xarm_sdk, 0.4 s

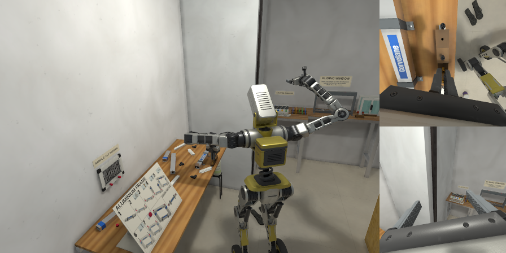R 356 -363 679, 99 -9 -7, -7 -96 26, 110. L 365 287 51, 0 0 -100, -68 -73 0, 8. Base. Camera -1280 619 1061, 92 -8 -39, -12 -99 -6
right.set_servo_cartesian([355.8, -363.3, 678.8, 105.0, -74.3, 70.4])
right.set_gripper_position(850)
left.set_servo_cartesian([364.5, 286.8, 50.6, 179.8, 0.2, -43.2])
left.set_gripper_position(58)
base.move(0.0, 0.0, 0.0)

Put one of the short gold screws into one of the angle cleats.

left.set_servo_cartesian([364.6, 286.7, 65.8, 179.8, 0.2, -43.2])
left.set_gripper_position(0)
